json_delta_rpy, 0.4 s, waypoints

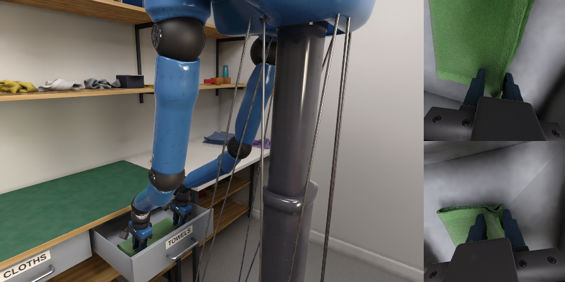R 442 -117 685, 19 -1 -98, -98 2 -19, 30. L 447 109 684, 19 -1 -98, -98 2 -19, 30. Base. Camera -343 644 1383, 59 -77 -25, -79 -61 1

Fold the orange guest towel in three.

{"right": {"position": {"x": -12.6, "y": 0.6, "z": 33.8}, "rotation": {"roll": 0.2, "pitch": 3.9, "yaw": 0.0}}, "left": {"position": {"x": -12.6, "y": 1.3, "z": 34.1}, "rotation": {"roll": 0.0, "pitch": 3.7, "yaw": 0.0}}}
